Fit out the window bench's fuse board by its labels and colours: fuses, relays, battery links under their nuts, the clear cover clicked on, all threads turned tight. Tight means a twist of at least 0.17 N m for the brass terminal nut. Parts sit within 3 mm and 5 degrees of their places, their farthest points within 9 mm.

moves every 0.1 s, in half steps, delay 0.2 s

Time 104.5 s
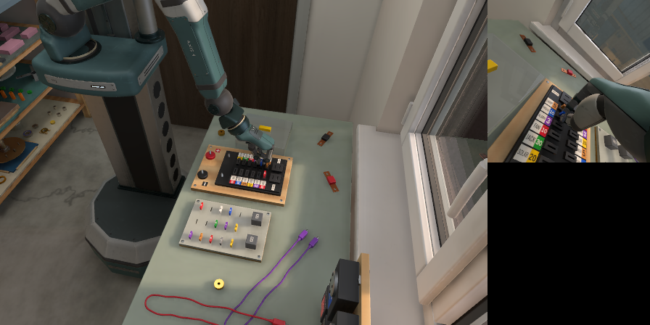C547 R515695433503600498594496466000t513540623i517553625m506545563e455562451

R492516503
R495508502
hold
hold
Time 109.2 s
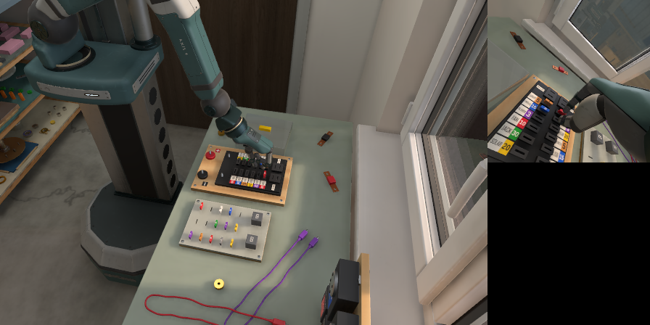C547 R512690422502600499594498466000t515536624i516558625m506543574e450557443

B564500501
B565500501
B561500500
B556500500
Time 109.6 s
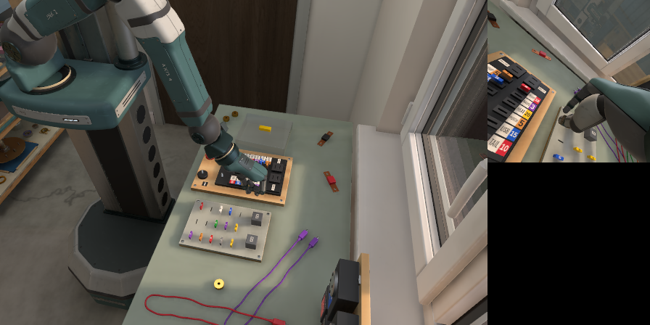C547 R507690397502600499594498467000t515536624i516558625m506543574e445557419

B548500500
B538500501
B526500501
B513500500
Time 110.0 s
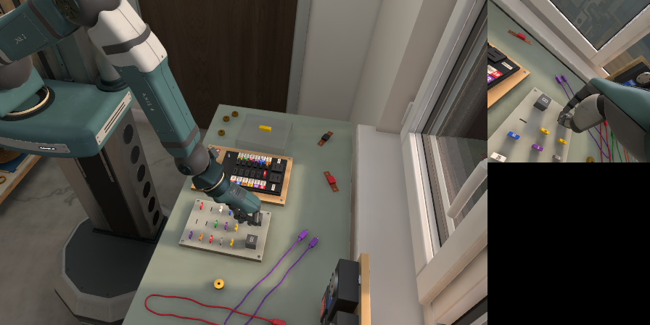C547 R502690374502600499594498467000t515536624i516558625m506543574e440557395

hold
hold
hold
hold
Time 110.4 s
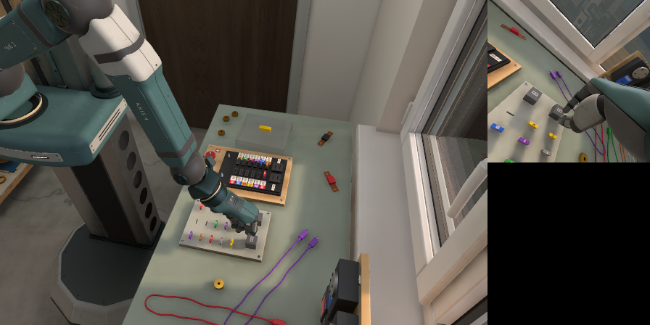C547 R501690370502600499594498467000t515536624i516558625m506543574e438557388

R490502509501498498500t500497500i499503500
R477508523499498497500
R457514542499496493500
R444522554498494490500i500501500
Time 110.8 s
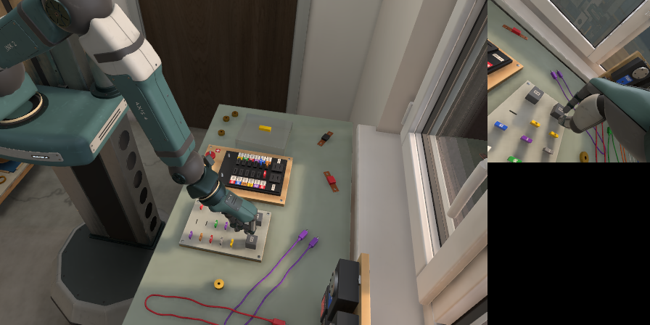C547 R500690371503600499594497467002t515534624i516560625m506543574e438557388

R452534545497494492500
R471544527
R488542512501498498500
R496528505
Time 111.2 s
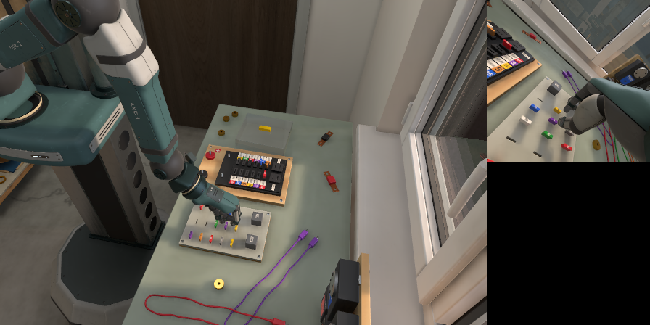C547 R490696380508600497595491471004t515533624i516561625m506543574e440558391

R499514502500500500500
hold
hold
Rt501499501
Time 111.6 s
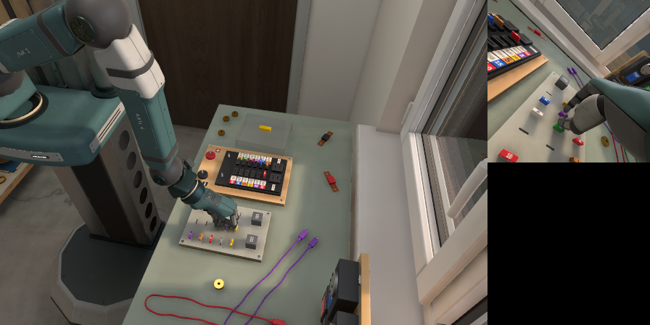C547 R489701381509600498595491471004t515533624i516561625m506543574e443564391

Rt501503500i501496500
Ri500496500
R503498499t500505500i500496500
R503498499i500496500
Rt500503500i501496500
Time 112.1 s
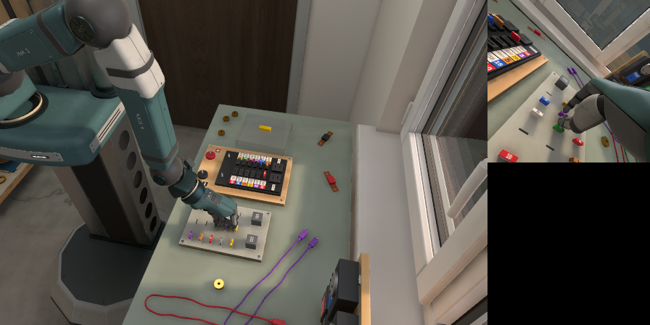C547 R489701381508600498595491471001t515534624i516558625m506543574e443564391

Rt500504500i500495500
Rt500501500i500498500
Rt501504499i501495498m500500499
Rt501508497i501492496m500500497
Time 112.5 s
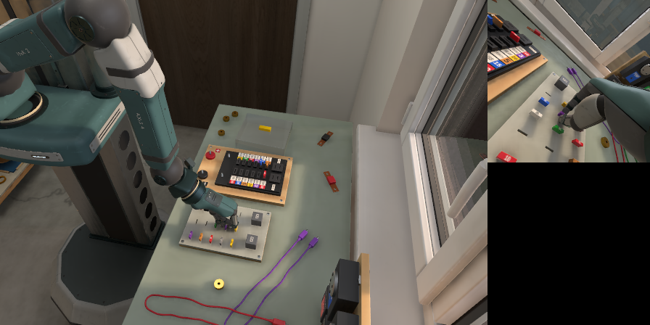C547 R490701381508600498595491471000t515537624i516555626m506543574e443564391

Rt501510496i501491496
Rt501510497i502491497m500500497
R500498500m500500497
R500492500m500500497
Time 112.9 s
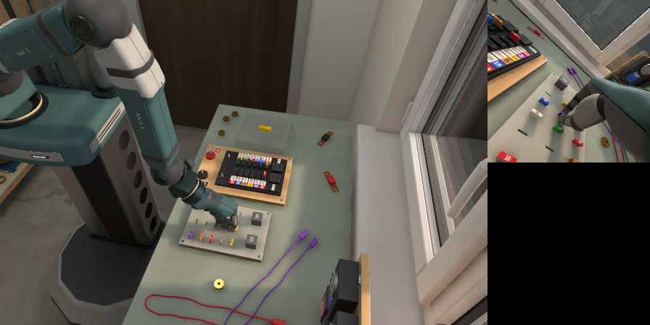C547 R489701381508600498595491471000t515538624i516554625m506543571e443564391

R500480500m500500497
R504460495
R512444488500502500500m500500497
R533456469500504500500
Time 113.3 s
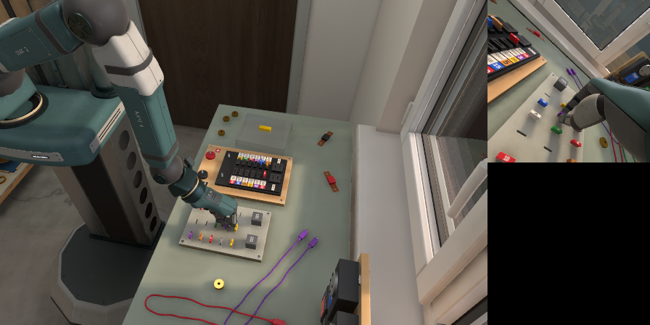C547 R490699381509600498595491471000t515539624i517554626m507543568e442562391

R552476451500508500500m500500497
R549490454
R532494468500504500500
R514496484m500501499
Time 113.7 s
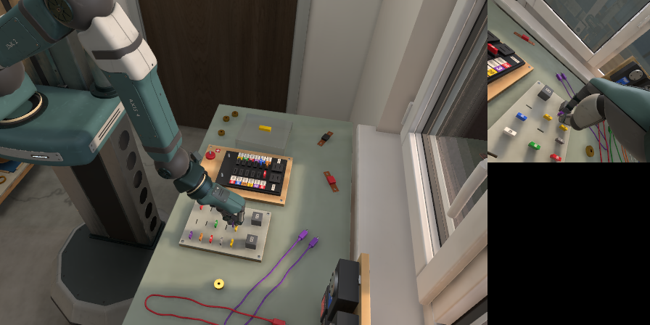C547 R496690375509600497594491468000t515539624i517554626m507543565e439556390

hold
hold
R500500500
B499500500
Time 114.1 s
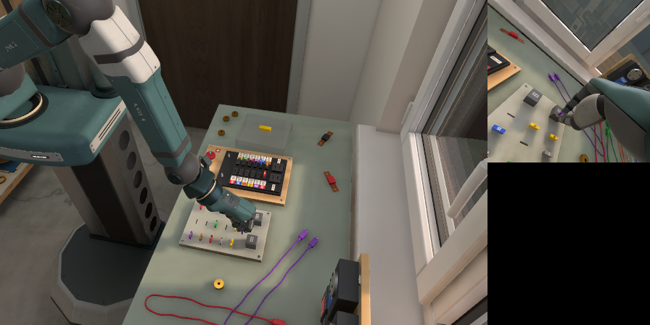C547 R501689370508600497594491467000t515539624i517554626m507544563e439557388

B493500500
B481500500
B466500500
B454500500
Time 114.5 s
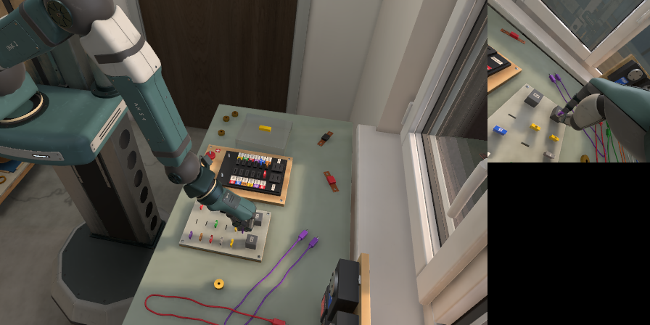C547 R501689372509600497594491467000t515539624i517554626m507544563e439557389

B446500500
B441500501
B438500501
B439500500
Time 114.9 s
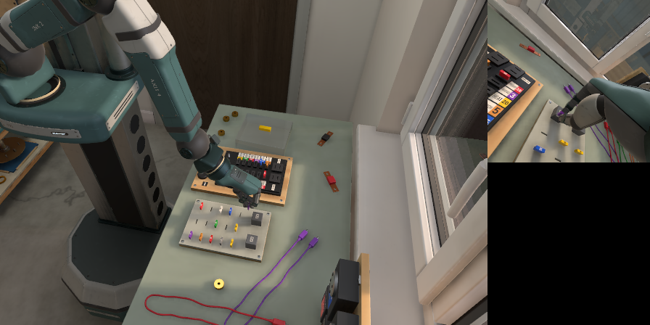C547 R505689392508600497594491467000t515539624i517554626m507544563e443557407

Rt502509497m500501499 B445500500
B454500500
B465500500
B478500500
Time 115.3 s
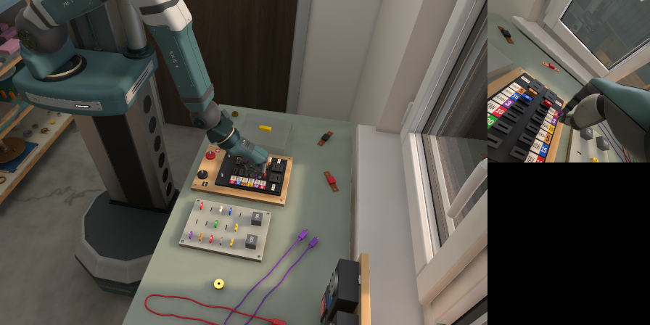C547 R511689417508600497594491467000t515539624i517554626m507545563e448557432

hold
hold
R499502497 B500500500
R500508496
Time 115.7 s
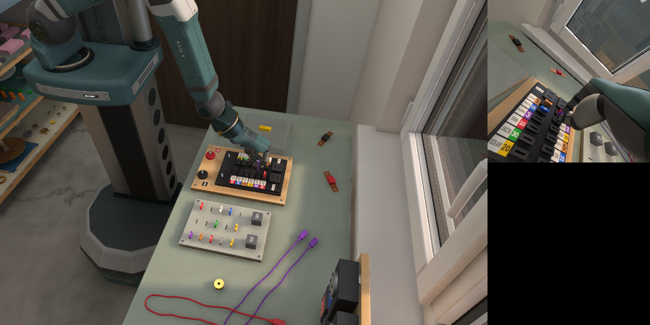C547 R512689425508600497594491467000t516539624i517554626m507545562e450557442

R502514495497500501500
R502516490
R500516491
hold
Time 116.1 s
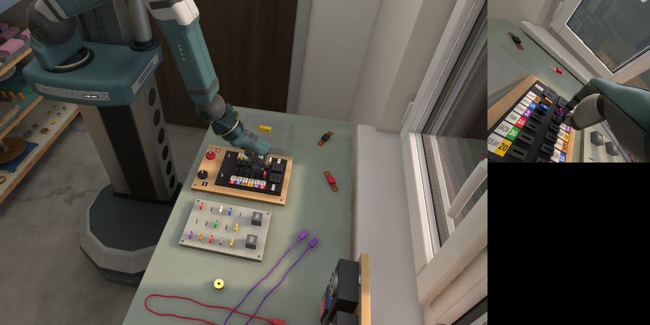C547 R512691424508600496594491467000t516539624i517554626m507545562e451558442

hold
hold
R500504500
R500506500
R500506500
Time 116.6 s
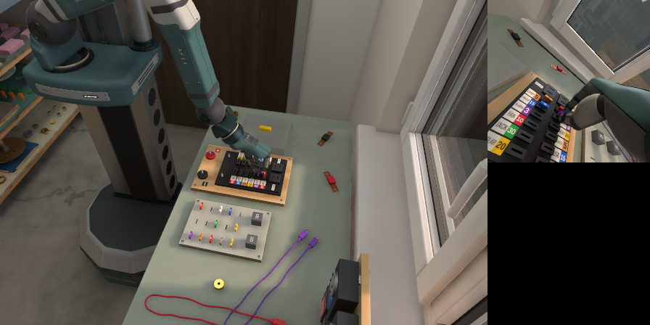C547 R512693423508600496594491467000t516539624i517554626m507545562e452560441

hold
R500504500
hold
R498504499
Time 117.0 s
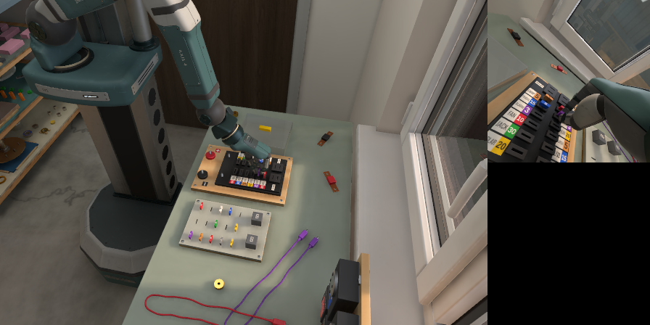C547 R512694423508600496594491467000t516539624i517554626m507545562e452561441

hold
Rt503511496i501488495m500500501
R497506501t503518493i502482492
R497510503t503521491i503479490
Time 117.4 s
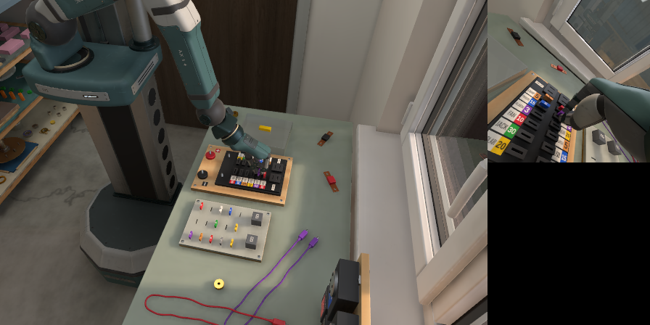C547 R512694423508600496594491467000t516539624i517554626m507545562e452561441

Ri502479490
Rt503519492i498478489
Rt505519492i501479490
hold
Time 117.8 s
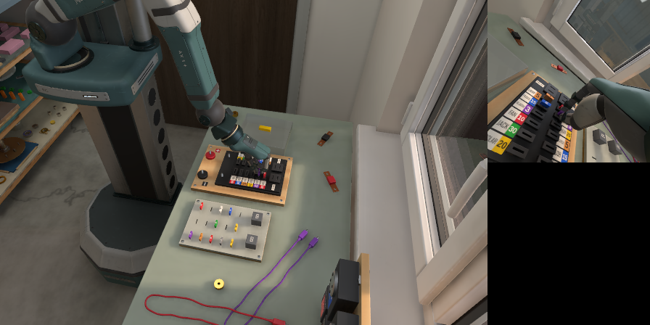C547 R512694423508600496594491467000t515541623i519554626m507545563e452561441

Rt507524489i504475487
R496510500t508535480i507464477
R496512500t509536479i508463476
R493514501t509536479
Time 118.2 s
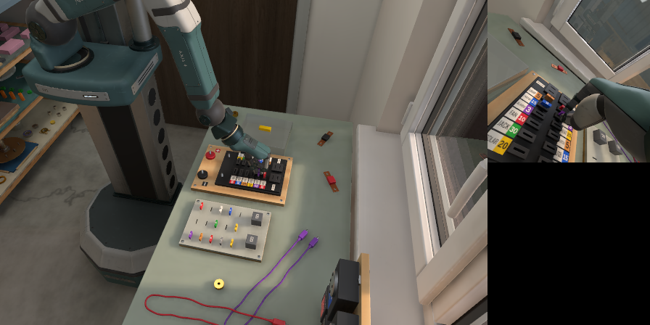C547 R512694423509600496594491467000t514540623i517553625m507545563e452561441

hold
R493518501
R490522502
R488526501t506535479i508462475m500500499
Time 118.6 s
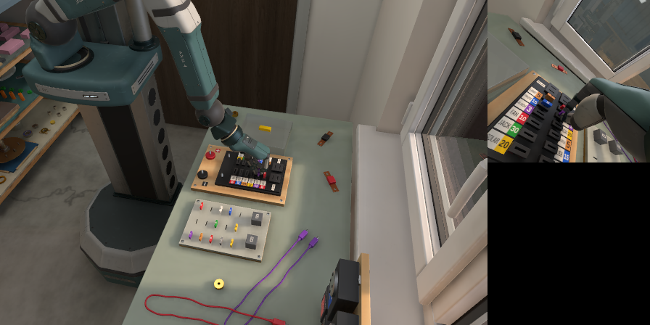C547 R512695423509600496594490467000t514542623i517554625m507545563e452562441

R488528501
hold
hold
R494514499
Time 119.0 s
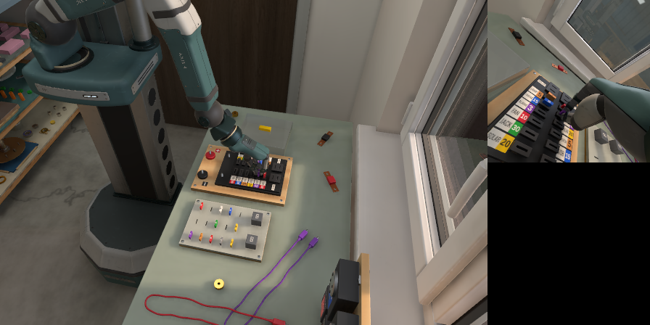C547 R512696423510599496594489467000t513543622i517555626m507545563e453563441

R496506498
R496504498
hold
hold
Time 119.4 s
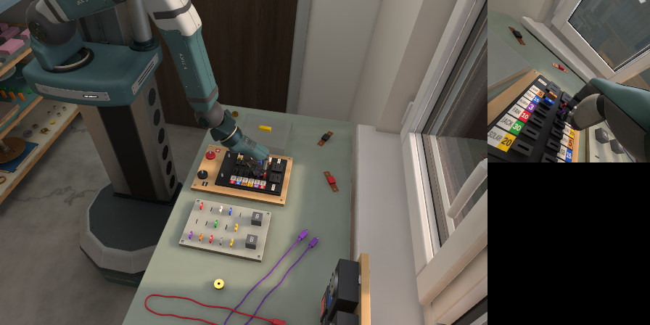C547 R512696423509600496594490467000t513543622i517555626m507545562e453563441

R498502499t506528485i507466480
Rt505522490i505472486m500500499
R498502499t504515494i504479491
R498502499t503509497i502485494
R499500497t502507498i502489496
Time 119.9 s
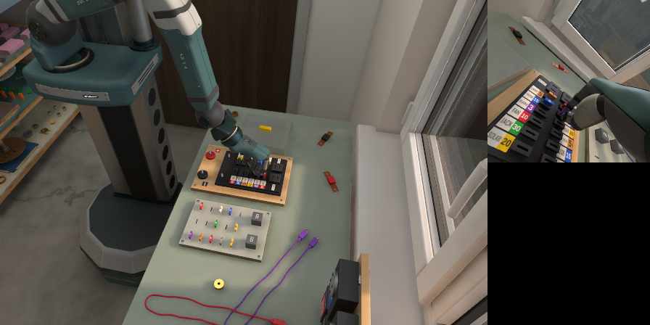C547 R512696423509600496594491467000t513542623i516555626m507545562e453563441

R502500496t502505499i502491497m500500501
R502498496t502504499i501493498
R502494496t502504499i501495498m500499502
R501492498t501504499i500496499m500499502
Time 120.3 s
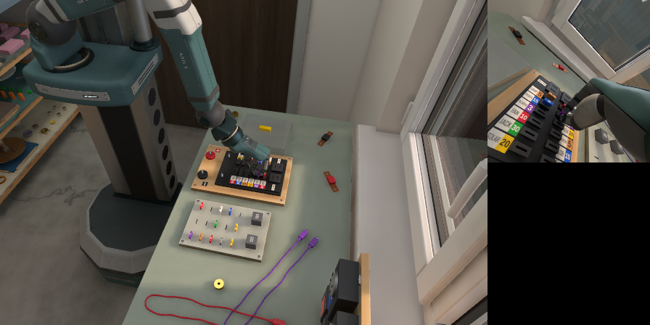C547 R512696423508600496594491467000t514540624i517554626m507545562e453562441

R501490498t500503499m500499503
Ri500497499m500500503
R500494500m500500503
Rt500503499m500500503
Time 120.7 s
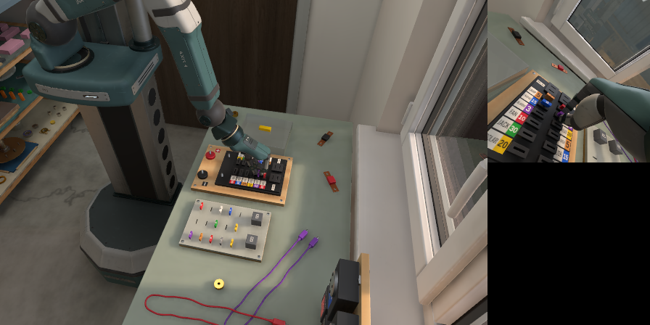C547 R512695423508600496594491467000t514538624i516554626m507544565e452562441

hold
hold
R500500500m500500501
R500496500t500502500i500499500
R497486501t501500500i500501500m500500499
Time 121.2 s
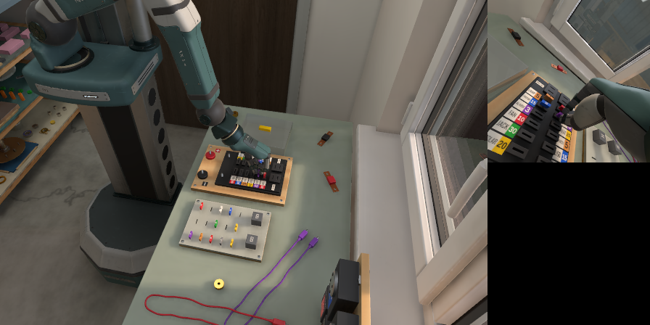C547 R512694423508600496594491467000t514538624i516554626m507544568e452561441

R497480501t500498500i500502500m500500499
R497476501502502501500t500494500i499507500m500500501
R498480499t500494500i499507500m500499503
Rt501496500m500499504
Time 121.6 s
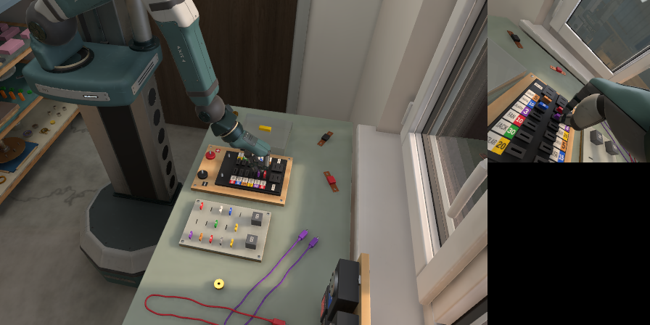C547 R512691423508600496594491467000t514538624i516555625m507544568e451559441

Rm500499504
Rm500500502
Rm500500502
Rt504501500i500504501m499500502
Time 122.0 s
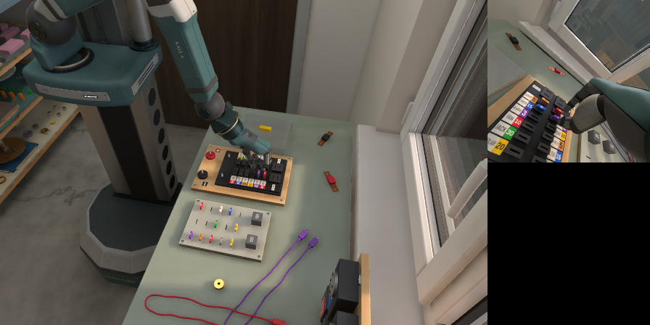C547 R512689423508600497594492466004t515533624i515561625m507543573e450557442

Rt527513497i499522501m499502517
Rt545530485i501554493m497526544
Rt545546469i505567479m496577545
Rt522554458i510555474m496606510
Rt499545461m501584485
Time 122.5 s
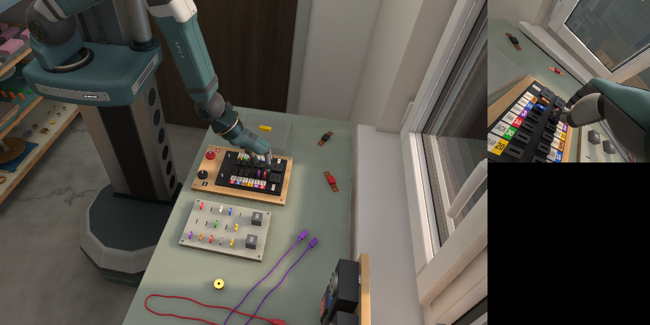C547 R512689423508600497594492466007t541543622i515585627m505546594e450557442

Rt492526477i507511490
Rt494509491i503501499m502509492
Rt499500501i500484510m501492506
Rt502497503i498460512m501467516
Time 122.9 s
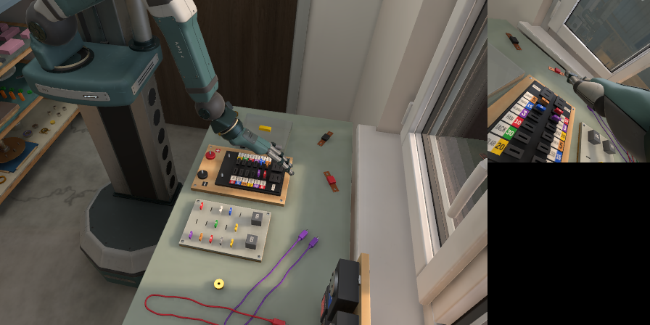C547 R512689423508600497594492466030t562600576i525639602m504650606e450557442

Rt503495504i498450504m501445511
Rt503496503i498460494m500448500
Ri499481493m500468494
Ri500492495
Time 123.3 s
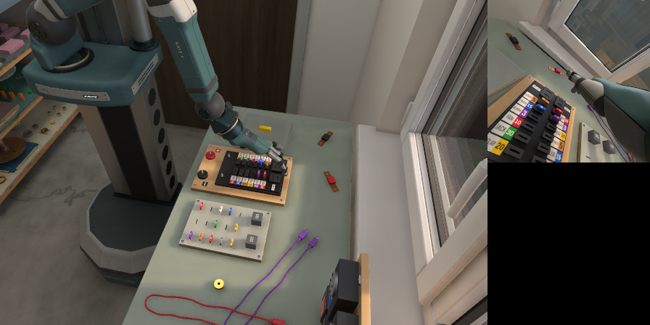C547 R512689423508600497594492466000t563598578i524593612m505607620e450557442

Rm500494497
Rm500497497
R501500503499500497500i499487493m500484490
R502500505499500493500i499487493
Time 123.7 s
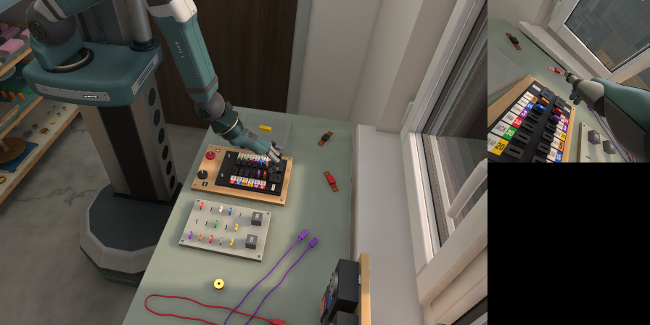C547 R512689423508600497594492466000t564596579i523581605m505586613e450557442

R503504508496498489500i499488492m500486492
R504504511495498487500i500490491m500488490
R505506513496498485500i500491491m500490490
R505506513494496484500i500492490m500491489
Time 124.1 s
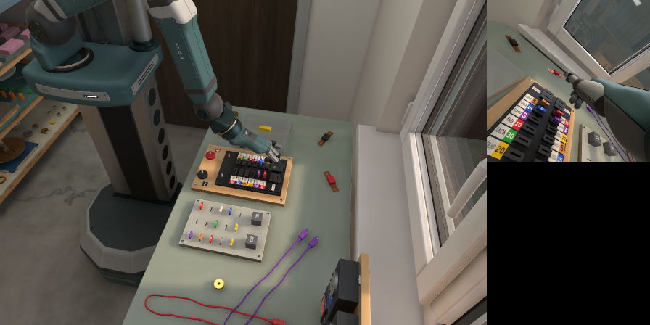C547 R513689424512599496593487467000t564596579i522568597m505570603e450558442

R505504513494496484500i500493490m500493489
R505504513495498482500i500494490m500493489
R505506513496498483500i500494489m500493488
R505504513496498485500i500494489m500493488
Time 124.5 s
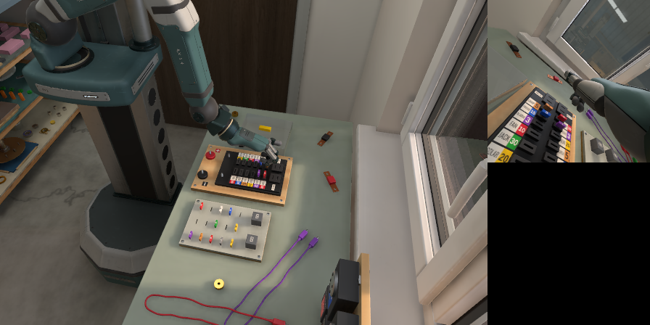C547 R514690426524597492592475470000t564596579i522557585m505558590e453561443

R505504513494496484500i500495489m500494488
R505504513495496482500i500500501m501500500
R504506515496498483500t498500500i500500499m500500499
R505504513496498483500t497501500i500500498m500500498
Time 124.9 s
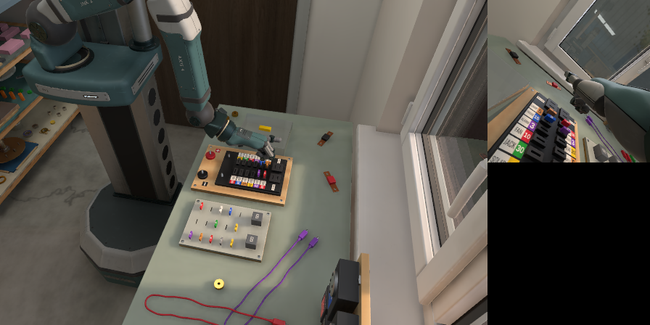C547 R516691429535593489589463473000t564596579i522550571m505550575e455566444

R505504513494496484500t496502500i500500496
R505504513494496484500t495502499i500500495m500500494
R505504513496498483500t495502499i500500495m500500494
R505504513496498483500i500500495m500500494
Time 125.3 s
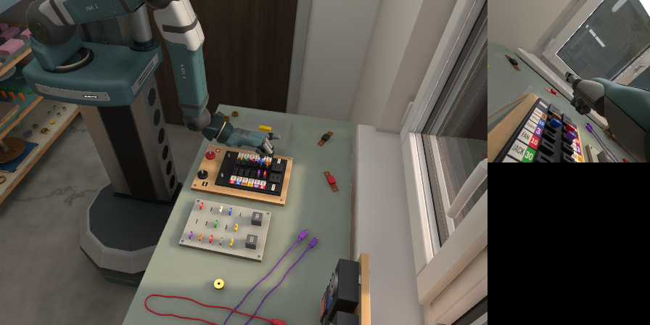C547 R517692431546588487584452476000t562597579i522550569m505549572e458572445

R503502512496498485500t497501499i501501494m500501494
R502502510497498488500t497501500i501501495m500501494
R503504508497498492500t498501500i501501495m500501494
R503508503i500502495m500502494
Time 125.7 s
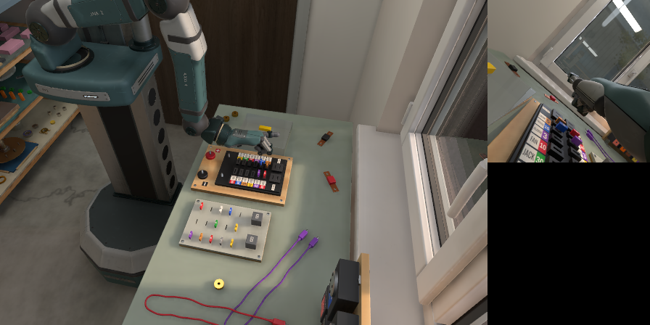C547 R519692434557581485578441479000t557599578i523550563m505550565e461578446

R499514502501500498500t499500500i500502495m500502494
R497522501i500502495m500502494
R500522500m500502494
R500520500i500503496m500502494
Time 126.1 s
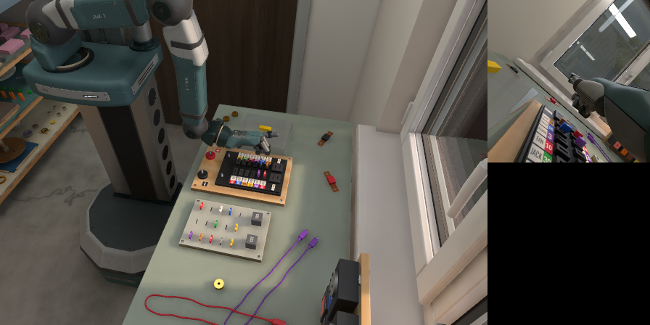C547 R519694435560579485576438480000t555600578i523549559m505548560e462582446

R500514500m500503494
hold
R500502500
hold
